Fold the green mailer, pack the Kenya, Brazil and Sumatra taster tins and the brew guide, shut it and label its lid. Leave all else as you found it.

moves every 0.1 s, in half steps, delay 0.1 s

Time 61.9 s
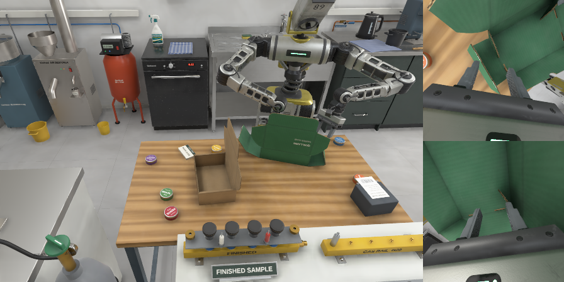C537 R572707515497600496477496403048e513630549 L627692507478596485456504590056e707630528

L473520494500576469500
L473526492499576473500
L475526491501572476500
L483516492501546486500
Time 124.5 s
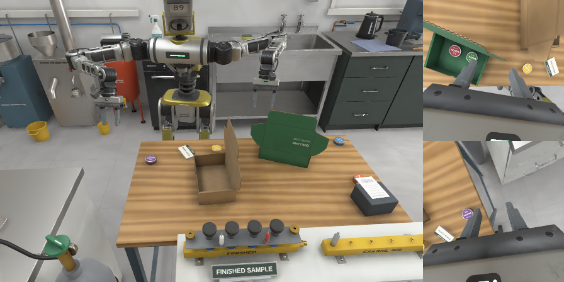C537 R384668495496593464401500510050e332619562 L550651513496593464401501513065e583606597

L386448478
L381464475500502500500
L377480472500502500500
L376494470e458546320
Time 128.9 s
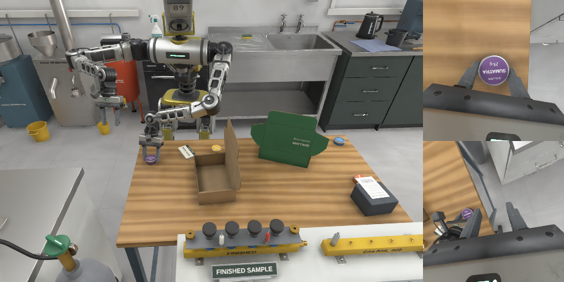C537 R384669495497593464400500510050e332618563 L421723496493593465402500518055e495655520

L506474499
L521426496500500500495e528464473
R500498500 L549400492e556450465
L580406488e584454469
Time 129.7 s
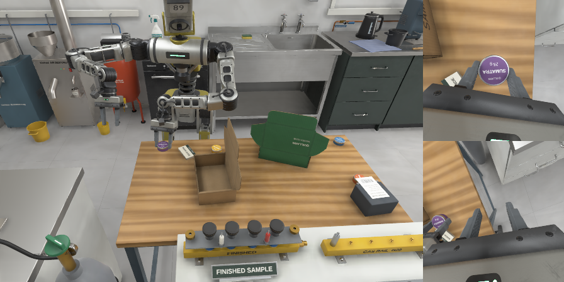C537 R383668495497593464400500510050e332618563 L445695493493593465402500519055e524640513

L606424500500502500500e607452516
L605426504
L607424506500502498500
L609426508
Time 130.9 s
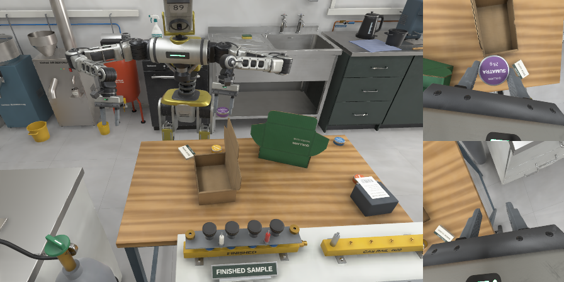C537 R384668495497593464400500510050e332618563 L515653503491593465403500524055e582616562

L620488540
L622498542500502500500e505488650
L622512542
L618526543500502500500
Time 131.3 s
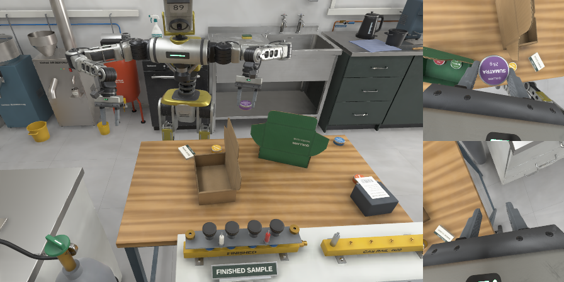C537 R383668495497593464400500510050e332618563 L541651511490593465403500526055e584613594

L615540545
L611550544500502498500
L606560541500504498500e476504564
L600568539e481508543
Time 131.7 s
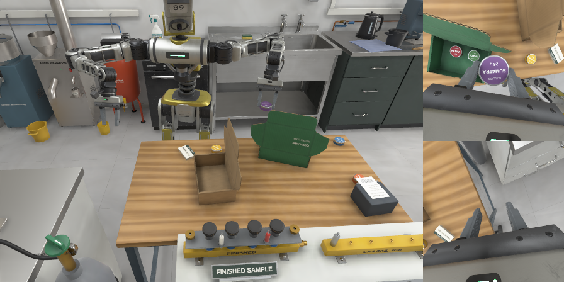C537 R383668495497593464400500510050e332618563 L565661521490593465404500527055e578611613

L594576538e486508530
L590584537e492514519
Re500498500 L587586535
L585592534500502498500e503516496
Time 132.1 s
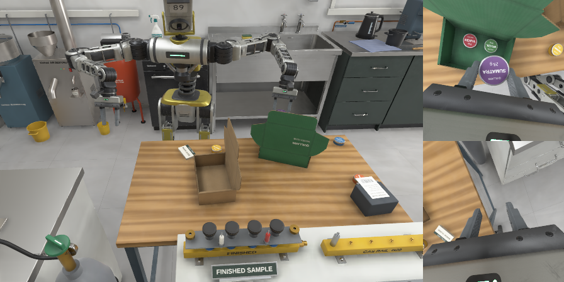C537 R383668495497593464400500510050e332618563 L585677528489593466404500529055e576615617

L564572526
L530534512
hold
L498498500
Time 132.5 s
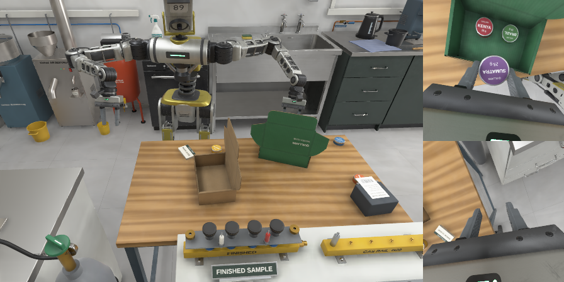C537 R384668495497593464400500510050e332618563 L596690533490593466404500529055e577616616

hold
hold
L493524476
L486550452
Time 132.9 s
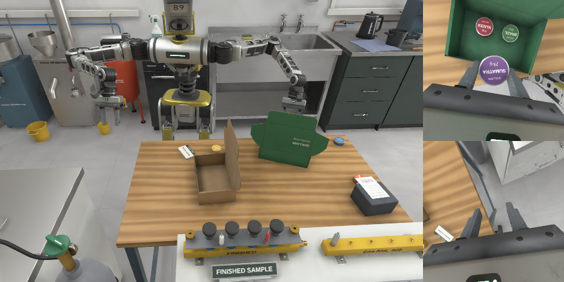C537 R383668495497593464400500510050e332618563 L595691531490593466404500529055e578616614

L485566444
L488570452
L492576470
L495580487
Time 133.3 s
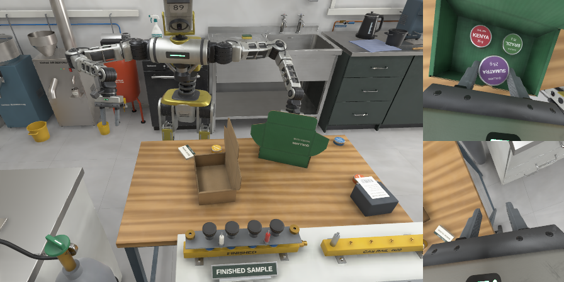C537 R383668495497593464400500510050e332618563 L592707521490593466404500529055e583618600

L498572498
L500558500
L502542500
L502528500
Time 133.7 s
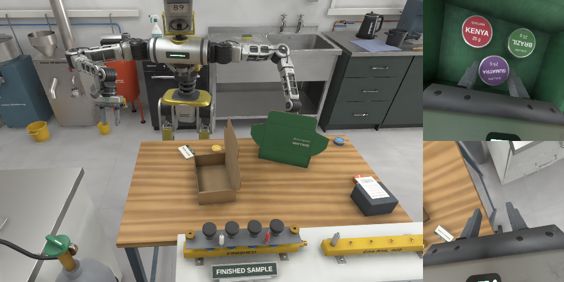C537 R384668495497593464400500510050e332618563 L592720521490593466404500529055e584620592

L500514502
hold
hold
L500500500
L500500500500500500511
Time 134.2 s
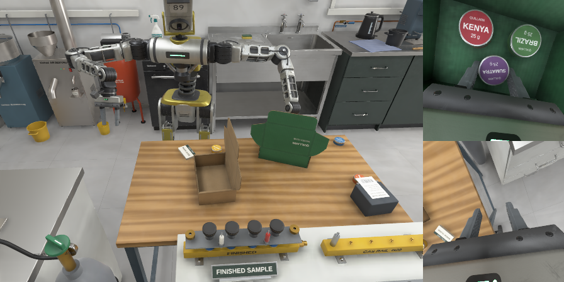C537 R383668495497593464400500510050e332618563 L592722521490593466404500529055e584620590

hold
hold
hold
L500492500
L498448500500500502500
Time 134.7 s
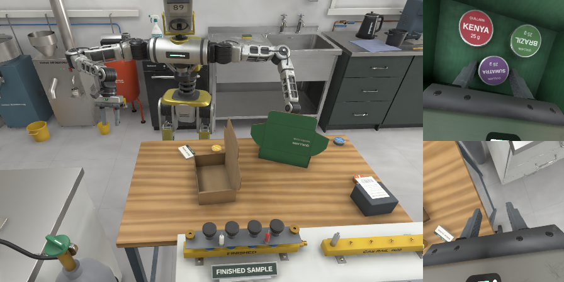C537 R383668495497593464400500510050e332618563 L592722521490593466404500529066e584620591

L498398500
L494372501
L484370497500498498500
L470376490500496500500
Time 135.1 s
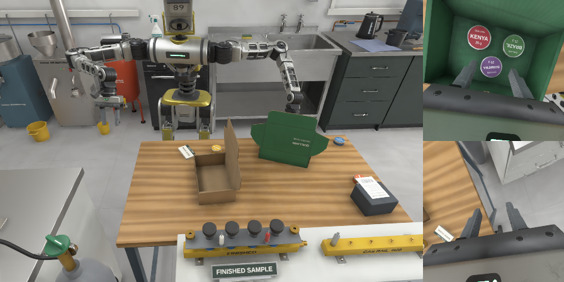C537 R383668495497593464400500510050e332618563 L591700521489593465404500529066e582616604

L454380486500494500500
L440384483502492500500e494492521
Re500504500 L433390480502490500500
L426396474500488502500
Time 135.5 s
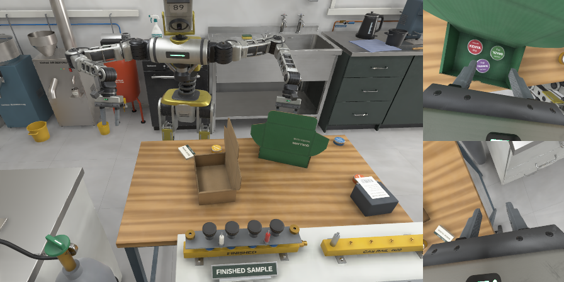C537 R383668495497593464400500510050e332618563 L581675518492593465403501524066e580613608

L416406474500486502500
L406416472500484502500
L398428468500482500500
L389446466500480500500
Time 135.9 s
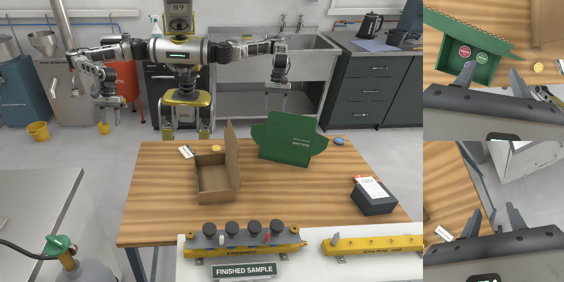C537 R383668495497593464400500510050e332618563 L563655512496593464401500513066e583613599

L382462467500478502500
L378482468502476502500
L378498470502476502500
L377516474500476502500
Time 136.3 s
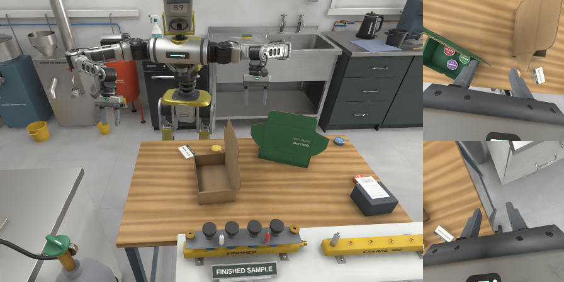C537 R384668495497593464400500510050e332618563 L538648506502594465400501497066e584614572

L378530478500474500500
L381544485500474500500e440522348
L384554490500476502500e428524366
L388564499498478502500e413532380
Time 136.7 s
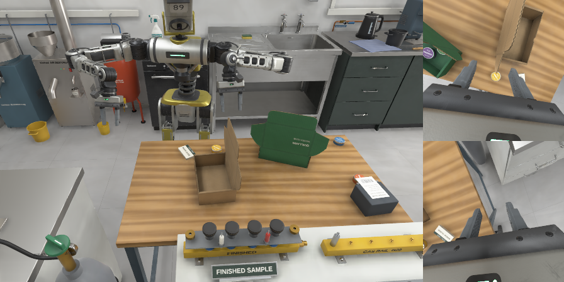C537 R383668495497593464400500510050e332618563 L512656501509593465402501478066e572619540

L391572504500480502500
L396576511500480502500e402540412
L400580518500482502500e399532428
L407586525500484500500e400532440
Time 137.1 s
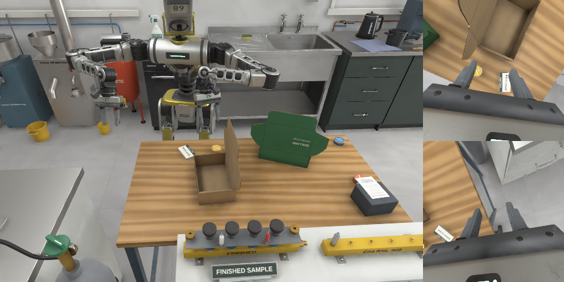C537 R384668495497593464400500510050e332618563 L489671503513593467407500464066e551627521

L413590533500484500500e398534452
L420592540500484502500e403544467
L425592548500486502500e408558483
L429594557502488502500e411570498
